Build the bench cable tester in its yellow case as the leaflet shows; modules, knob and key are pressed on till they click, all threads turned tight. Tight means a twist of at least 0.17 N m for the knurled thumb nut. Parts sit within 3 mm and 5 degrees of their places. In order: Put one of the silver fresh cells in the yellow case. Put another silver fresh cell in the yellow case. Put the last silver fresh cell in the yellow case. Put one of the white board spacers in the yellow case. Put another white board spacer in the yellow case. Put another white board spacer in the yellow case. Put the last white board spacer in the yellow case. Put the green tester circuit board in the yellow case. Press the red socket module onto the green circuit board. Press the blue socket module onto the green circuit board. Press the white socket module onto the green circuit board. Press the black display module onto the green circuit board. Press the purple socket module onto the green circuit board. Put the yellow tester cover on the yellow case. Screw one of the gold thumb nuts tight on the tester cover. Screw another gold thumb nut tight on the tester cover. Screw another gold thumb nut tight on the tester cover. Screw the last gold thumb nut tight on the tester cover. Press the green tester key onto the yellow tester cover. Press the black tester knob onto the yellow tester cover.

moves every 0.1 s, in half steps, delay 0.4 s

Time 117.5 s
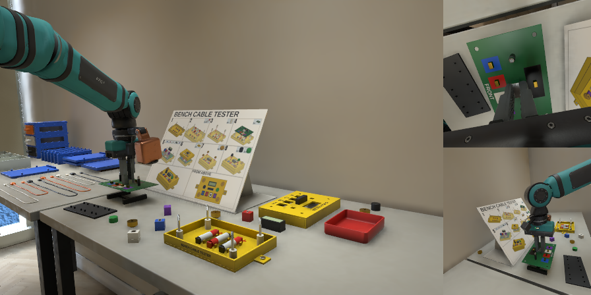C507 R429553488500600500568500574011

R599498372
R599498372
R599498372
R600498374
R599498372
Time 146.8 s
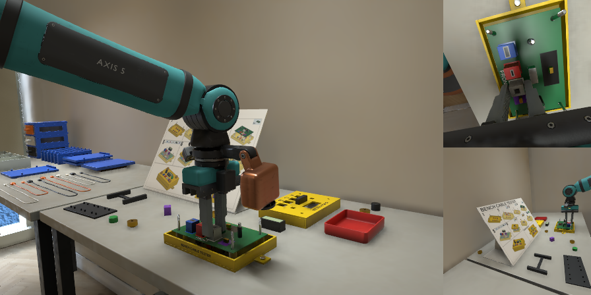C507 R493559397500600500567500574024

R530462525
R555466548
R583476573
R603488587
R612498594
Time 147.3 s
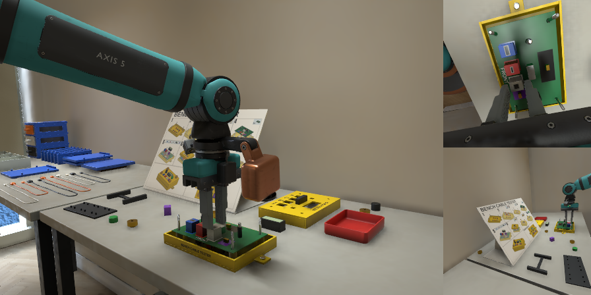C507 R494554398500600501567500574033

R612506594499500498500
R594524581
R573542563
R543548538
R519540517
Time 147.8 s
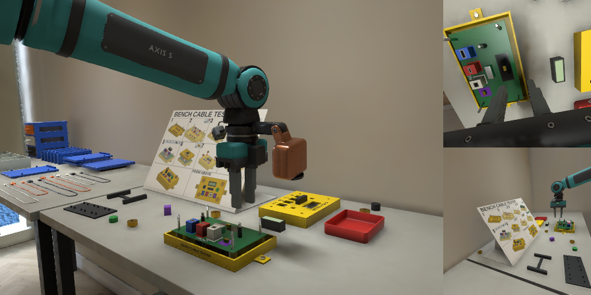C507 R515551416499600500567500574033

R504522505
R497508499
hold
hold
hold
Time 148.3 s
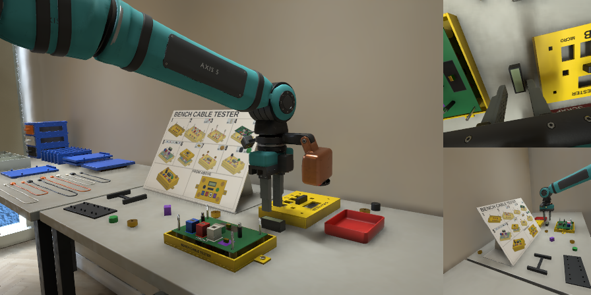C507 R525559425500600500567500574033

R499504498
R499512498
R499524498
R498532501
R497530499
R497524499
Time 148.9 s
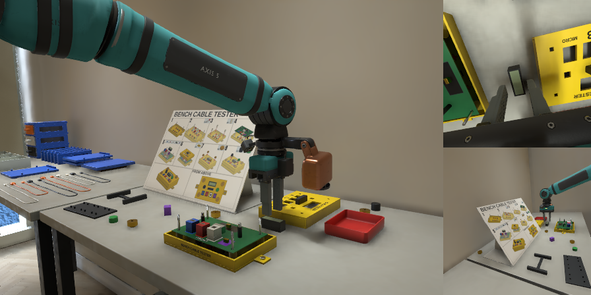C507 R525560425500600500567500574033

R499512498
hold
hold
R497498499500500500476
hold
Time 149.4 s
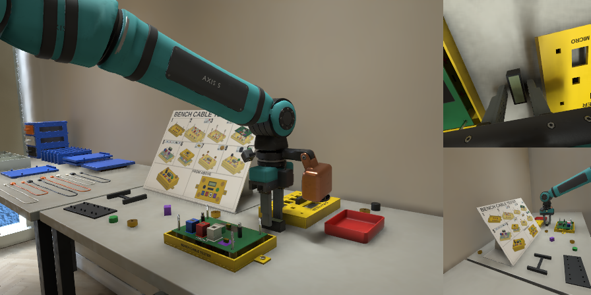C507 R525566425500600500567500574033

hold
hold
hold
R500490500
R500480500
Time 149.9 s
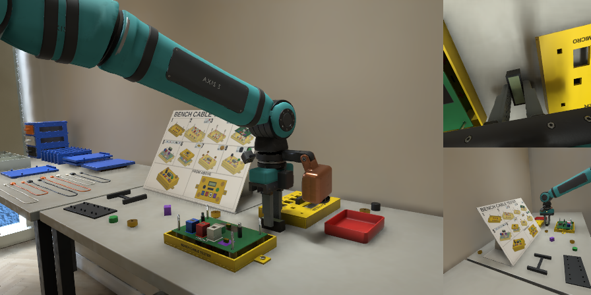C507 R525566425500600500567500574020

R497466499
R494454496
R481434490
R468418482
R447422470
R434442464
R437468465
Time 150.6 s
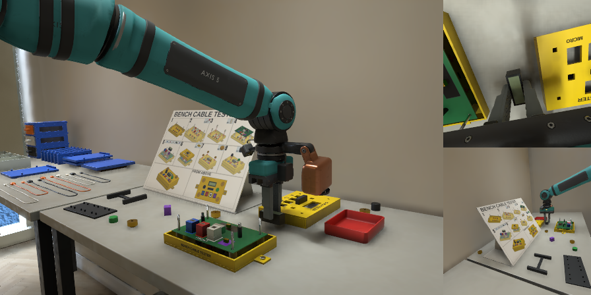C507 R525560424500600500567500574020

R448486472
R450498471
R444506467
R434516464
R434528464
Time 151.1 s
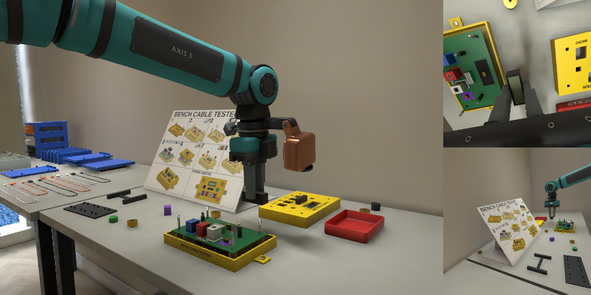C507 R513548418500600500567500574020

R453536474
R474534486
R492522494
R497510499
hold
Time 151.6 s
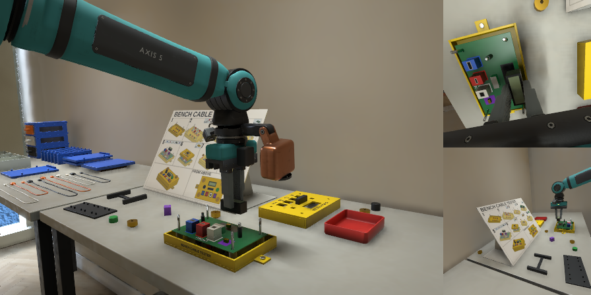C507 R501553411500600500567500574020

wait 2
R499502498
R499504496
R499506496
R499506498
R499508498
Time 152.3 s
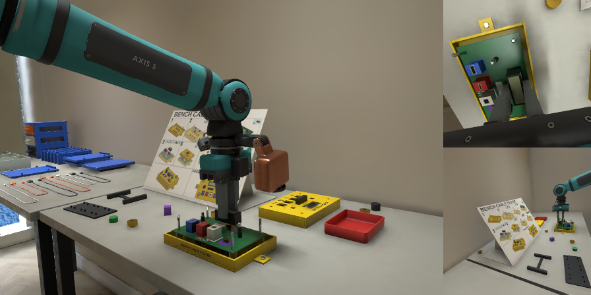C507 R500556411500600500567500574020

R499510498
R499514498
R499518498
R499524498
R497530499
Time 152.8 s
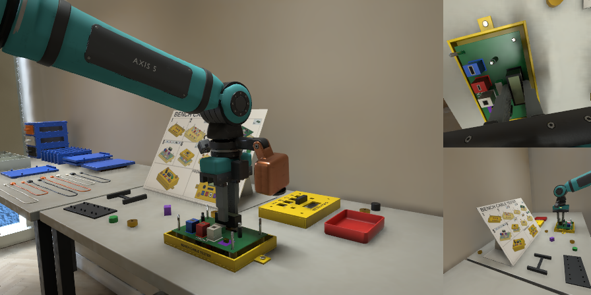C507 R500558411500600500567500574020

R497532499
R499530498
hold
R499526498
R497516499
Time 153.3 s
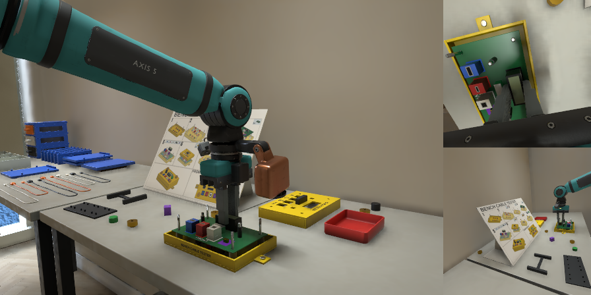C507 R500559411500600500567499574021

R497508499
R497504499
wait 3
R499502498
R499498498498500501510
R499498498498500501504
hold
R497496499
R497494499
R497486499
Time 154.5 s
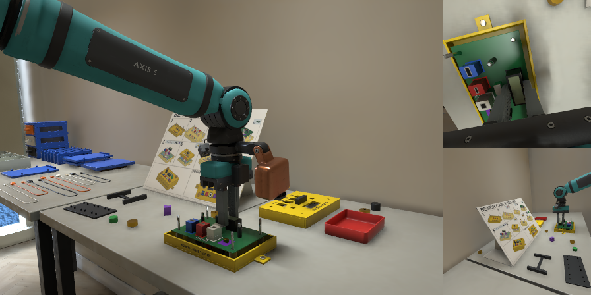C507 R500560411500600500567500574025

R497476499
R493468505
R486466514502498499509
R466470537500486500500
R447472561500472500500
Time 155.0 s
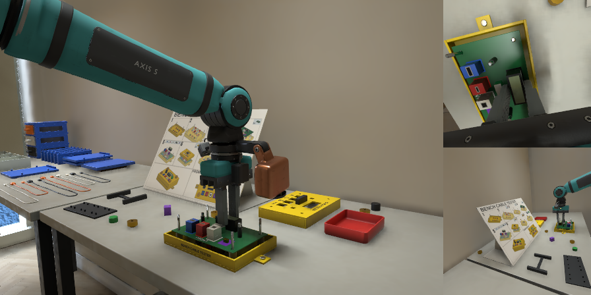C507 R500558410500600499567500574024

R425480588500452500500
R409486602500436500500
R399492612502426499500
R396496615503424501500
R397502617503424501500
